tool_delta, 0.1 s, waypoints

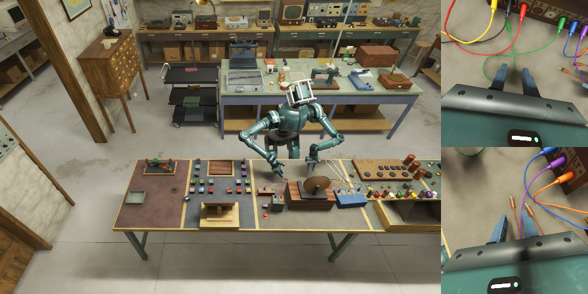R 519 1640 1290, 55 82 -15, -25 0 -97, 31. L 760 1583 1298, 0 95 -31, -100 0 1, 31. Base. Camera 2500, -1 71 71, 100 2 0

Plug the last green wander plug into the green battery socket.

R504495527500500500500 L499501499499500499500 B500500500
